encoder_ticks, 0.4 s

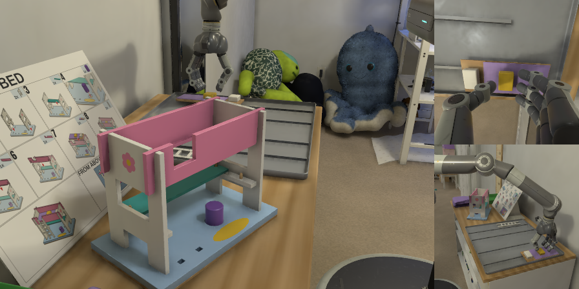R joints 23 80 -26 45 14 75 -63, 685 -364 67, 1 11 -99, 100 -6 0, 42, tips 0 -34 176, 30 31 178, 0 31 179, -30 31 178. Torso joints 836. Base. Camera 415 999 429, 16 -91 -39, -98 -18 1
2305,2961,1757,2560,2208,2903,1328,42,0,-34,176,30,31,178,0,31,179,-30,31,178,836,0,0,2048

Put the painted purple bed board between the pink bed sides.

2307,2984,1762,2546,2213,2888,1337,42,0,-34,176,30,32,178,0,31,178,-30,32,178,836,0,0,2048
